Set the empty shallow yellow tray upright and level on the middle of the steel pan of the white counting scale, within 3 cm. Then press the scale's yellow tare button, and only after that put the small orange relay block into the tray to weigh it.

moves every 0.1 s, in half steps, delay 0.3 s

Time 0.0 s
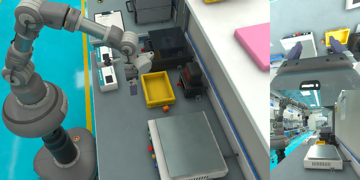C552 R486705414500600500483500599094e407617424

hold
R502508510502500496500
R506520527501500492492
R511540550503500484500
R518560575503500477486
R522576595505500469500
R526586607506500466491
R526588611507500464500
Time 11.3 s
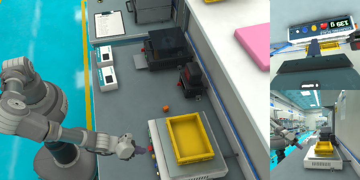C552 R497762361572568513482500598000e390664351

R524550504
R516524503
hold
hold
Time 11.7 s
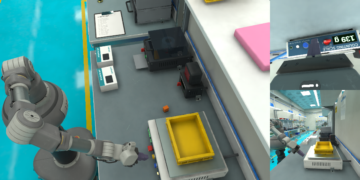C552 R500779362572568513482500598000e397678350

hold
hold
hold
R502500501
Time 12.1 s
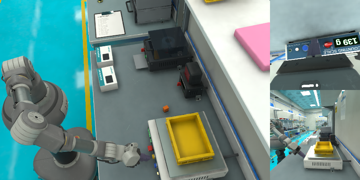C552 R501781362572568513482500598000e399681350

R506500502
R510500502
R512498503
R514498504
R514498504
R515500504
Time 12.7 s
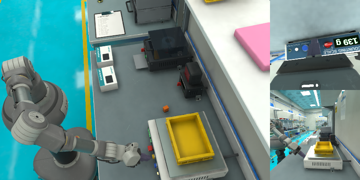C552 R502781362572568513482500598000e400681350

R514500502
R516500503
R516500503
R500500500
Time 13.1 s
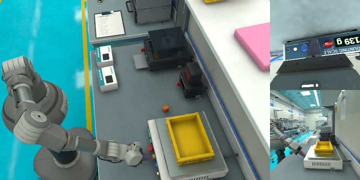C552 R504781362572568513482500598000e401682351

hold
hold
R500500500
hold
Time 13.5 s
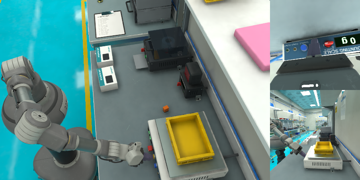C552 R505781363572569513482500598000e402682352

hold
R481494498
R461488499500500500510
R446472509500500500507
R448456525500498500510
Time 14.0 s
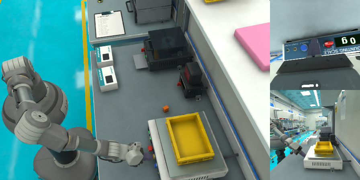C552 R505781362572568513482500598000e402682351

R472438555499496502500
R499424582499494502516
R522414601499494502500
R531410609501494503519
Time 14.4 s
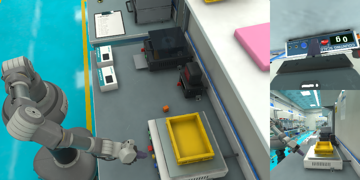C552 R497776364572568513482500598000e398675351

R533408610500494504500
R534408613500494504508
R534414617498492504500
R537422621499492502510
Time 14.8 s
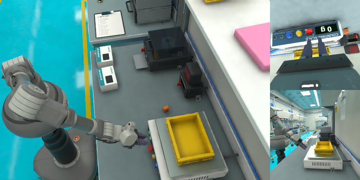C552 R500763380571569515479500598023e405658361

R542442625499492502500
R547464629499492502507
R549502628499492502500
R551538620499494502504
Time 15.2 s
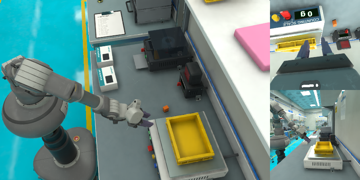C552 R506749399569570517475500597041e411644376

R547574603499496502500
R543598586
R538614569500498500500
R532616553500498500500
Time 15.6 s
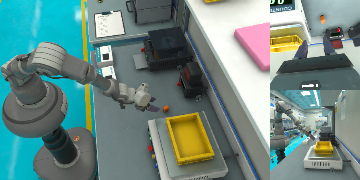C552 R514750419568571520471500596052e421641392

R525600539
R517576527
R509546515
hold
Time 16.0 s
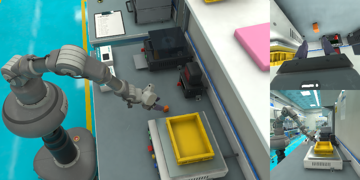C552 R520767431567571521470499595052e435653402

hold
hold
hold
R508512501500498500500
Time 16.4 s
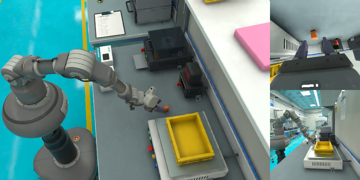C552 R522775433567571521470500595052e440662405

R517524505500494500500
R531540509500492500500
R538548512
R535546511500496500500
R528536510
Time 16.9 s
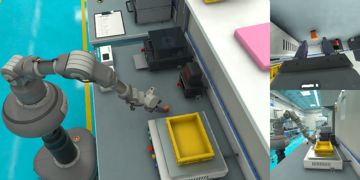C552 R523777434567571522469500595052e440664405

R517522505
hold
hold
R498500499500500500460
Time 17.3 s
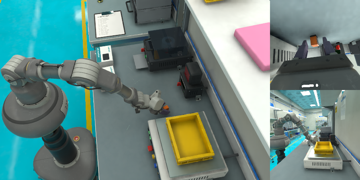C552 R529784435566572524466500594052e443673405

R497498501500500500460
R498498499500500500460
R500498500
R500500500500500500461
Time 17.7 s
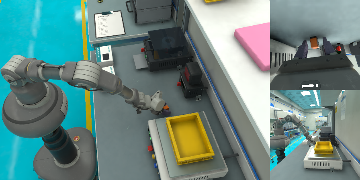C552 R530786436566571524466500594052e444675405

hold
R499496502
R500482500
R500460500
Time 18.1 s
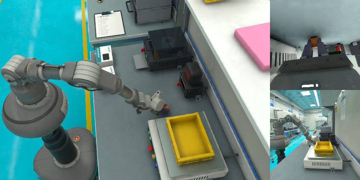C552 R530785436566571524466500594020e444675405

R502426494
R506402487
R508388475
R512388466
R512408466
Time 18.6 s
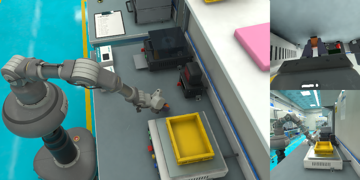C552 R530780436566571524466500594020e443671405

R511430470
R508460482
hold
hold
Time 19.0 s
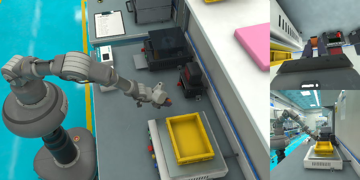C552 R531763431566572524466500594020e437659401

hold
hold
R504486485500502500500
R512472466500504500500
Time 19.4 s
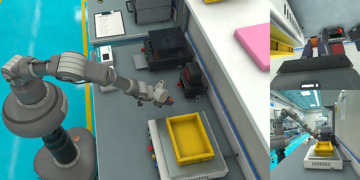C552 R532758429566572524466500594020e435657398

R523448436500508500500
R530436415500512500500
R540428393500516500500
R544430384501520498500
R548440373501524498500
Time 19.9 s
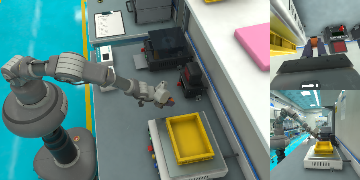C552 R534754425566572523468500595020e434656396

R549452366499526497500
R550470363498528499500
R550490363498528499500
R546522374500526500500
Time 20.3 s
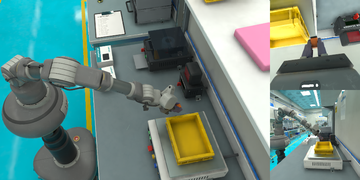C552 R541743407568572516477499597020e430656390

R538554392498522499500
R525580428
R514590462499508497500
R506580487
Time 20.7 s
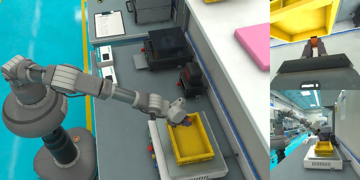C552 R549741384569572506492499600020e432663387

R501560498
R499534502
R499516502
hold
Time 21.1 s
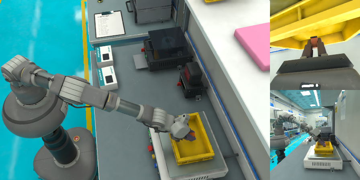C552 R553754375570571501499499600020e435676385

hold
hold
R500500500500500500520
hold
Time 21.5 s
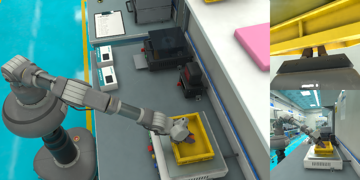C552 R553758375570571501499500600020e436679385

hold
hold
hold
hold
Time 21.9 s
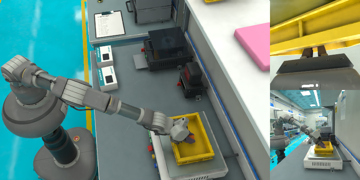C552 R553758375570571501499500600020e436679385

R496490500
R489474500
R477450499
R463426499
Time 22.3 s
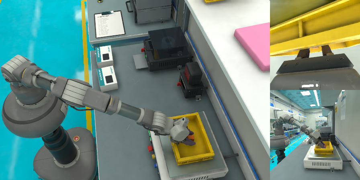C552 R553758375570571501499500600040e436679385

R450408500
R435398500
R424400500
R418408499
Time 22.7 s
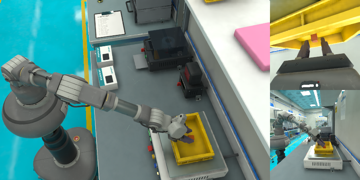C552 R549750375570571501499500600040e434672384

R424424500
R436442501
R456464501
hold
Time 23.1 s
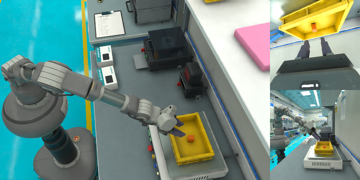C552 R537734375571571501499500600040e424653383

R491494501
hold
hold
hold
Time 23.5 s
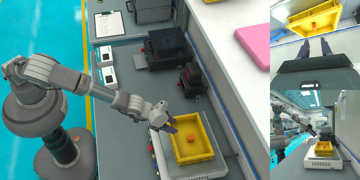C552 R530728375570571501499500600040e416644382

hold
hold
hold
hold
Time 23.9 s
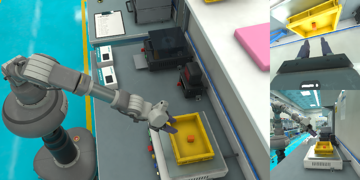C552 R530728375570571501499500600040e416644382

hold
hold
hold
hold
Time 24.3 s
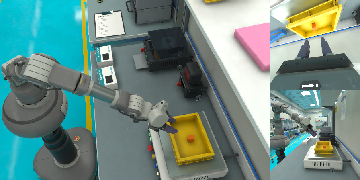C552 R530728375570571501499500600040e416644382

done
